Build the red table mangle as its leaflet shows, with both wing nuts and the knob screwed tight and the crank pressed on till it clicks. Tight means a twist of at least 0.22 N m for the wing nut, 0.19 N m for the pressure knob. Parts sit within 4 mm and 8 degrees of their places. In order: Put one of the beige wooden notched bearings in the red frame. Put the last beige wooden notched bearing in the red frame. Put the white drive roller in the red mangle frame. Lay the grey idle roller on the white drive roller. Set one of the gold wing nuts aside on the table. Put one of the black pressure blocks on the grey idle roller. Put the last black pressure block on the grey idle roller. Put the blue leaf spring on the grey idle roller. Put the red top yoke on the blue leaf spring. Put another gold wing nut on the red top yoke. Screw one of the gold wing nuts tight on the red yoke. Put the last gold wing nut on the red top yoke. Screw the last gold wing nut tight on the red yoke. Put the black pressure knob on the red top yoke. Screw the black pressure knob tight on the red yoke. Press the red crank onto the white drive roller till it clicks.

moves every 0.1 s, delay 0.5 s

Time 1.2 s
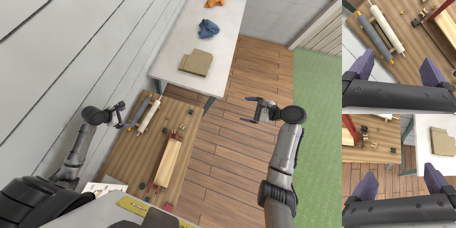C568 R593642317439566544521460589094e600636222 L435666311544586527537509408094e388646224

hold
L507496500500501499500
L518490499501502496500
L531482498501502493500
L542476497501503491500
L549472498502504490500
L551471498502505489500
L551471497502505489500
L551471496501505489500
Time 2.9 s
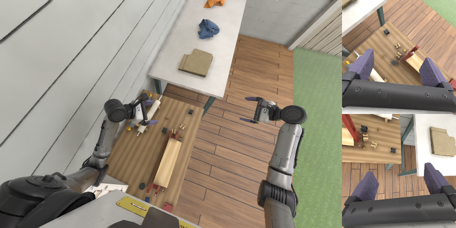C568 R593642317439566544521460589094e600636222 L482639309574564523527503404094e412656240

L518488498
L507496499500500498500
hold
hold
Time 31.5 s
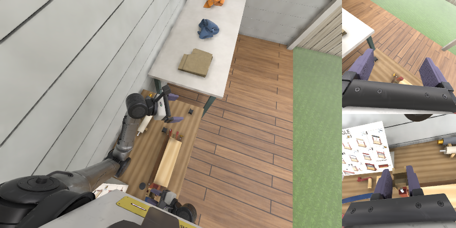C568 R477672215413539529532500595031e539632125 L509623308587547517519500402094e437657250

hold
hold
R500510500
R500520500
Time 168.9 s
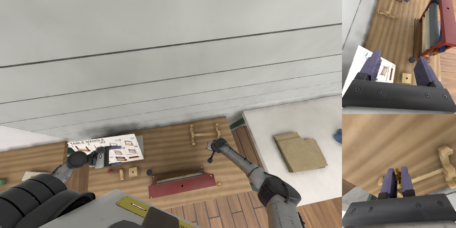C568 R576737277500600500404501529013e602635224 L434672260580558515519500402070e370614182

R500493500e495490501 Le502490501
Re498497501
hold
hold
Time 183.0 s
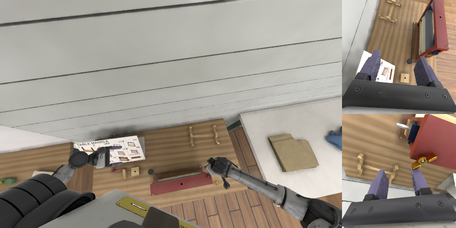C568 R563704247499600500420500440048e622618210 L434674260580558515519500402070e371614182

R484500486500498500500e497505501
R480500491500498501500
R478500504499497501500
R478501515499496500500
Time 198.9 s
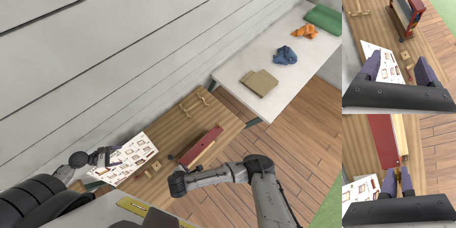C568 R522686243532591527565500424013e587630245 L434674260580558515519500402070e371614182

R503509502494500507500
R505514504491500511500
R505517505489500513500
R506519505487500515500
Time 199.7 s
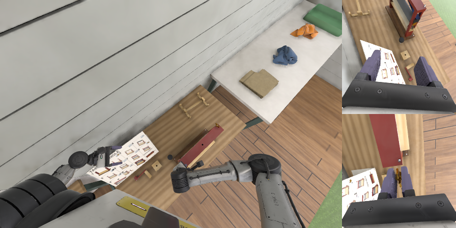C568 R522689244521596519567500426013e590628246 L434674260580558515519500402070e371614182

R502516501498501502500
R501514501500508500500
R501510500501519500500
R500505500500535500500
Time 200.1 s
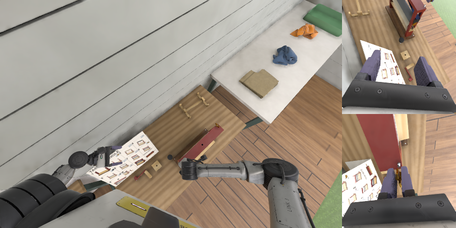C568 R524696246503600503567500426013e600624241 L434674260580557515519500402070e371614182

R500503500500548500500
R500500500500555500500e499518470
R500500499501553500500
R500500500500534500500
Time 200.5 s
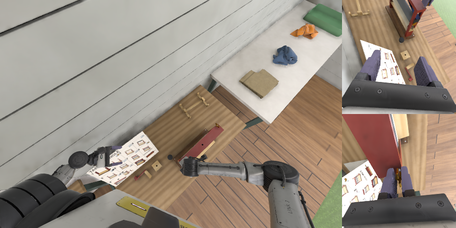C568 R524701247500600500561500421013e600625239 L434674260580558515519500402070e371614182

R500500500500513500500
hold
hold
R500503500500508500500
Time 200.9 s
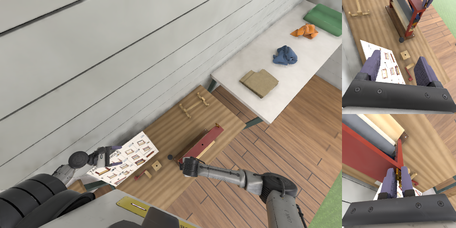C568 R525702247500600500496500400013e601633228 L434674260580558515519500402070e371614182

R500505500500518500500
R500504500500533500500
R500502501500541500535
R500502501500530500500
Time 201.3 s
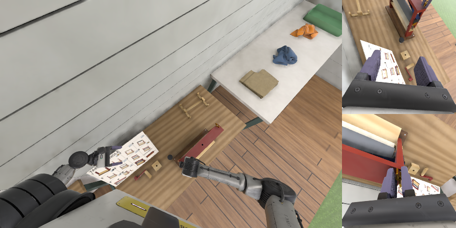C568 R525703247500600500476500403013e600635223 L434674260580558515519500402070e371614182

R500502501500512499500
hold
R499500500500500500500
R500500499
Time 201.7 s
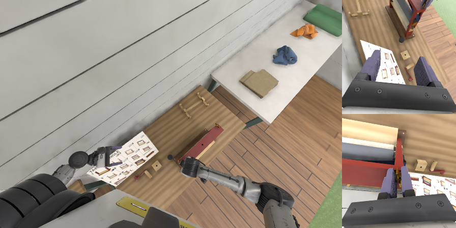C568 R525704246500600500445500416013e599638219 L434674260580558515519500402070e371614182

hold
hold
R500500501
R504500504
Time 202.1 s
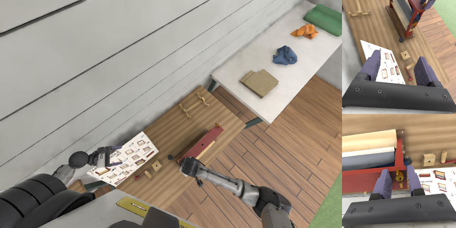C568 R525704247500600500431500428038e597641215 L434674260580558515519500402070e371614182

R506500509
R497500516e496498514
R486499521500499500500
R489499522500498500500
R503500518500498500500
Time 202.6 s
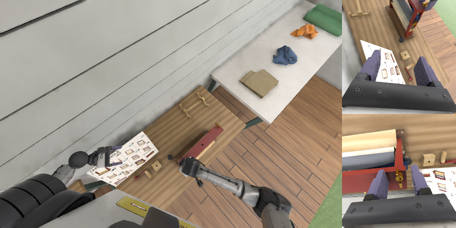C568 R525704247500600500431500428048e598641214 L434674260580558515519500402070e371614182

R513500515500498500500
R517500512500498500500
R521500500501498500500
R524500485501498500500
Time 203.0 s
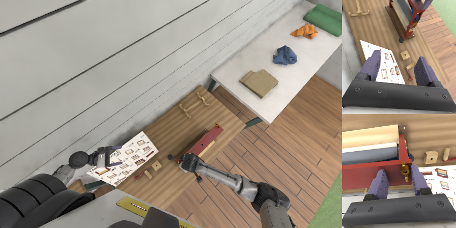C568 R523704253500600500431500428048e596640219 L434674260580558515519500402070e371614182

R525501476500498500500
R523501476499498500500
R511500480500498500500
R497500482500497500500
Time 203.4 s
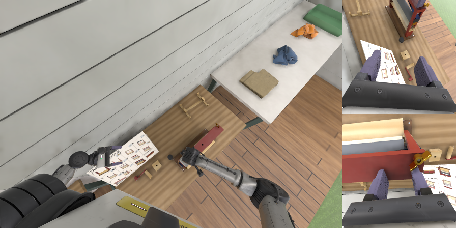C568 R526704259500600499433500426048e596638222 L433674260580558515519500402070e371614182

R487500483
R482500487500498500500
R478500499499498500500
R474500513499498500500
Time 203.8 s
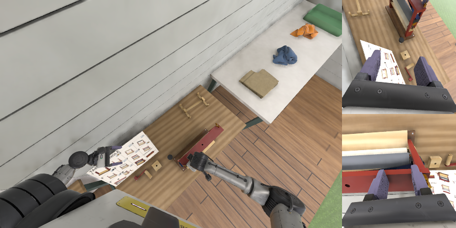C568 R536704252500600500435500424048e605635215 L434674260580557515519500402070e371614182

R472500522500498500500
R473500523500498501500e478507524
R486500520500498500500e487501520
R502499519500498500500
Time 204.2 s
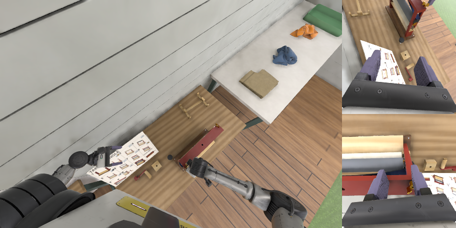C568 R533704246500600501437500422047e604636212 L434674260580557515519500402070e371614182

R511500517500498500500
R516500515501498500500
R521500502501498500500
R525500488500498500500
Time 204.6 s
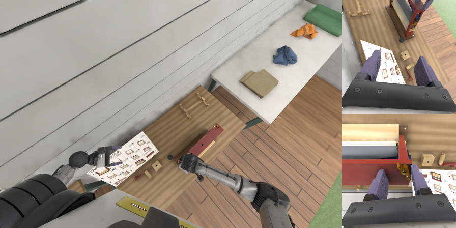C568 R522704252500600500440500420048e595640220 L433674260580558515519500402070e371614182

R527500480
R526500480500498500500
R513500481500498500500
R499500481500498500500
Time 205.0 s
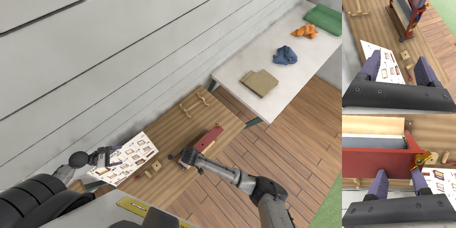C568 R525704259500600500442500418048e596638224 L433674260580558515519500402070e371614182

R489500482500498500500
R483500486499498500500
R478500497499497500500
R475500508
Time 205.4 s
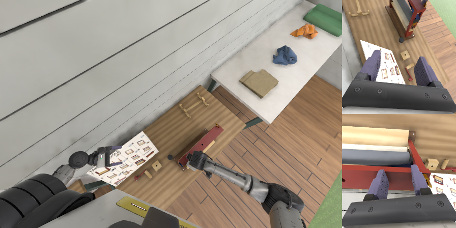C568 R535704253500600500444500417048e605634217 L434674260580557515519500402070e371614182

R481500510
R490500506
hold
hold
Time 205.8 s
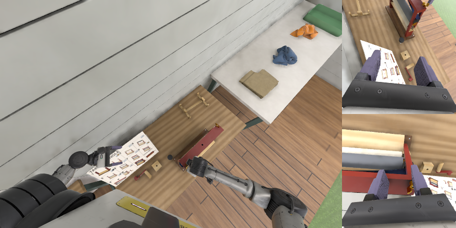C568 R533704247500600500446500416047e604635214 L434674260580557515519500402070e371614182

hold
hold
R488500507500499500500e491502511
R479500514500498500500e483505519
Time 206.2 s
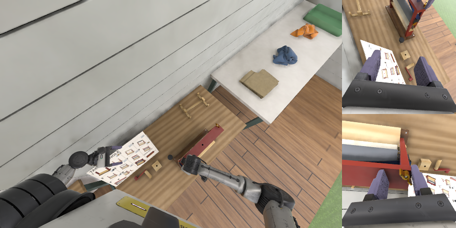C568 R526704249500600500448500415048e599638218 L433674260580558515519500402070e371614182

R484500519500498500500
R499500519500498500500
R510500518500498500500
R514500516501498500500
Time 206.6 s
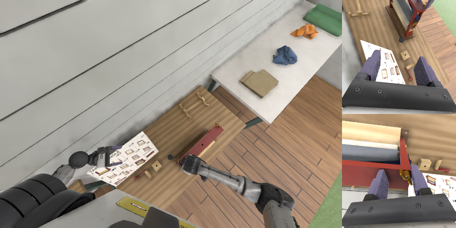C568 R526704249500600500448500415048e599638218 L434674260580558515519500402070e371614182

R521500504501498500500
R526500491500498500500
R529500483499498500500
R529500482500498500500
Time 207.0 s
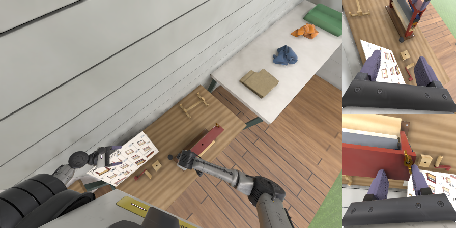C568 R521704256500600499450500413049e594639225 L433674260580558515519500402070e371614182

R516500482500498500500
R501500481500498500500
R490501481499498500500
R485501484500498500500
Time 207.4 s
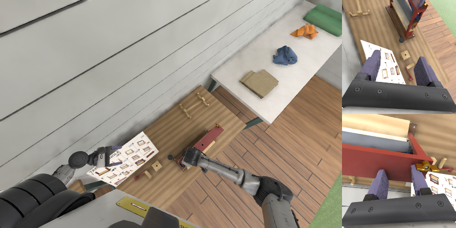C568 R528704258500600500453500412048e599636224 L433674260580558515519500402070e371614182

R479500495500498500500
R472500507500498500500
R467500515500498500500e475510522
R468499516500498501500
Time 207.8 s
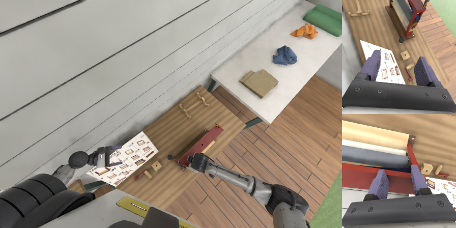C568 R536704251500600500455500411047e606633217 L434674260580557515519500402070e371614182

R483499517500498500500
R498500519500498500500
R507500520500498500500
R512500518500498500500
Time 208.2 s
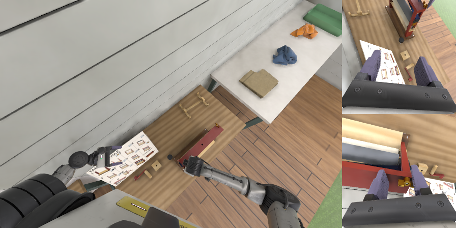C568 R528704248500600500458500409048e601637219 L434674259580557515519500402070e371614182

R520500507500498500500
R527500495501498500500
R531500487500498500500
R531500486500498499500
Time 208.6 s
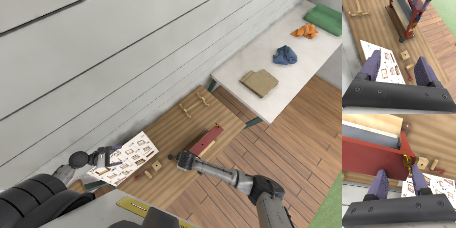C568 R520704255500600500461500408049e594639226 L434674259580558515519500402070e371614182

R517500485500498500500
R503500482500498500500
R493500480500498500500
R488500482500498500500
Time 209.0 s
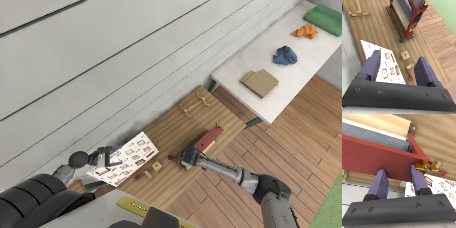C568 R527704258499600500463500407048e599636225 L433674260580558515519500402070e371614182

R479500492499498500500
R473501502499496500500e481509516
R477500504500490500500
R488500498500484501500
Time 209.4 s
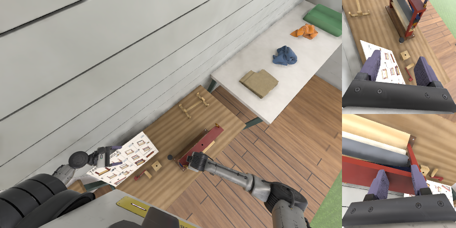C568 R535704252500600500466500406047e605633219 L434674260580557515519500402070e371614182

R497500493500481500500
R499500494500481500500
R498500497500488500500
hold
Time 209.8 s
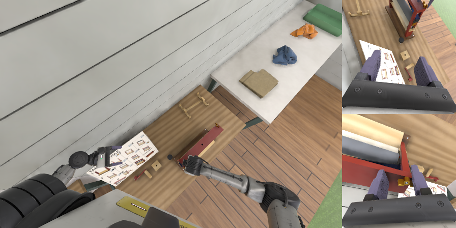C568 R528705249501600500469500405048e601636221 L434674260580558515519500402070e371614182

R500500499500499500500
R500500500500500500460
R500500500500500500460
R501500500500500500460
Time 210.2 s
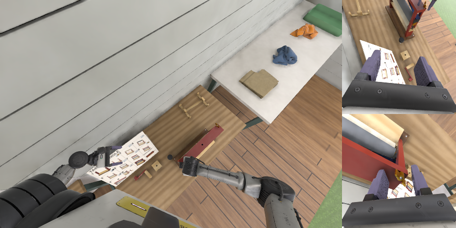C568 R525705247500600500494500400048e600635225 L434674260580558515519500402070e371614182

R500500500500500500460
R500500500500500500465
hold
hold
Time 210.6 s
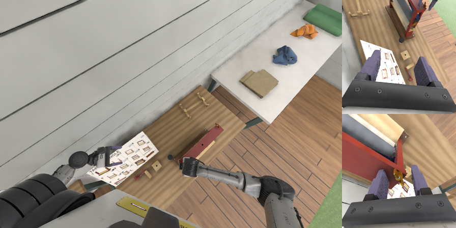C568 R524705247500600500498500400048e600635225 L434674260580558515519500402070e371614182

hold
R500500501500504500500
R500500501500523500500
R500500501500544500500
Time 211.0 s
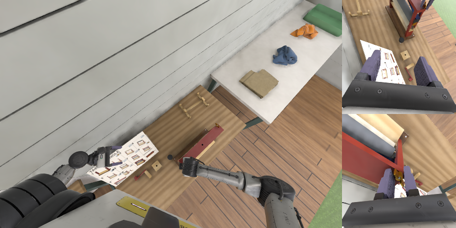C568 R524705247500600500498500400017e600635225 L434674260580558515519500402070e371614182

R500500501500555500500e494516471
R500500501500558500500
R500500501500558500500
R500500500500554500500
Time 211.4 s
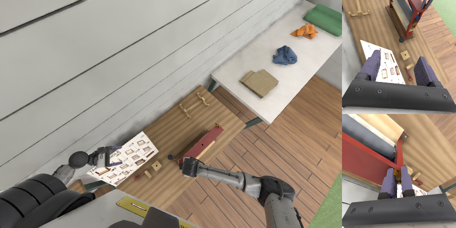C568 R524705247500600500497500400013e600635225 L434674260580558515519500402070e371614182

R500500500500535500500
hold
hold
R500500500500502500500
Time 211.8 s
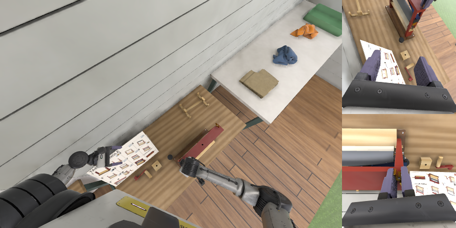C568 R524704247500600500432500427012e597641214 L434674260580558515519500402070e371614182

hold
hold
R500500500500501500531
hold
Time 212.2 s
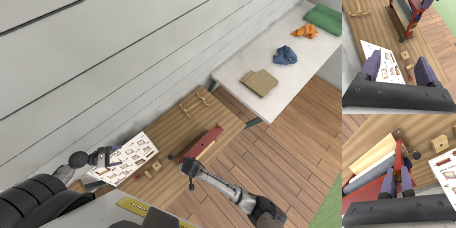C568 R524705247500600500405500469013e594645205 L434674260580558515519500402070e371614182

hold
hold
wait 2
R500498500
R500490500
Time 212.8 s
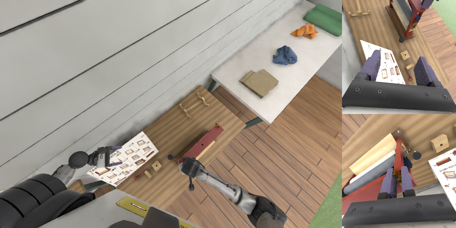C568 R524705247500600500405500469018e594645205 L434674260580558515519500402070e371614182

R500481500e506496505
R500472500500499500500
R500468500
R499471500
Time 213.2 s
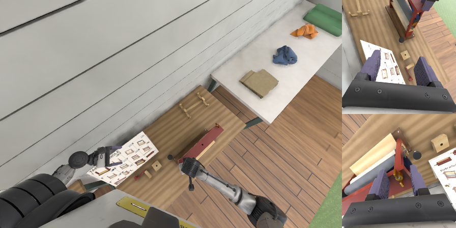C568 R524705247500600500405500470044e594645205 L434674260580558515519500402070e371614182

R499478500
R500489500
hold
R500500500
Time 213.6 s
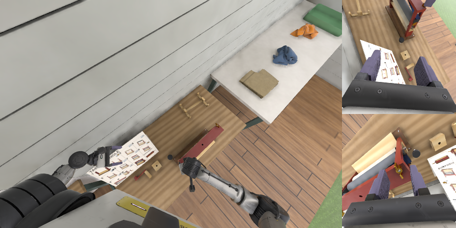C568 R525697246500600500405500470044e596644207 L434674260580557515519500402070e371614182

hold
B501499500
B509495500
B522488500
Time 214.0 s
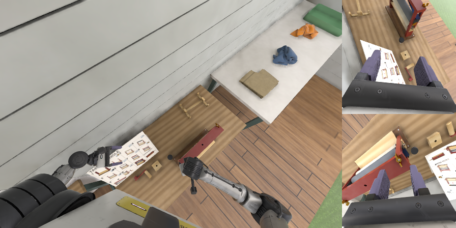C568 R524688246500600500405500469044e597643208 L434674260580558515519500402070e371614182

B535481500
B542477501
B540479501
B529484500
B514492500
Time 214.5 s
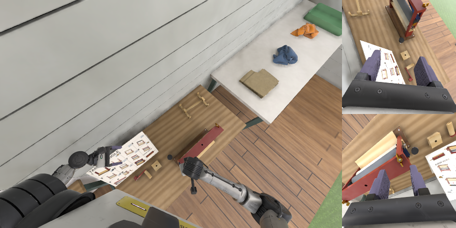C568 R524688246500600500405500469044e597643208 L433674259580558515519500402070e371614183

hold
hold
hold
hold
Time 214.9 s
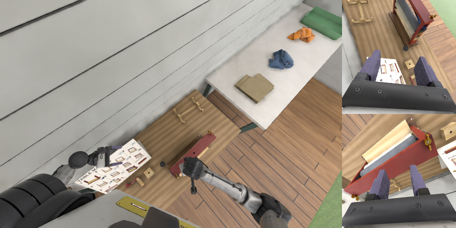C568 R525688247500600500405500469044e595643207 L434674260580557516519500402070e370614181

hold
hold
hold
L500505490500503502492
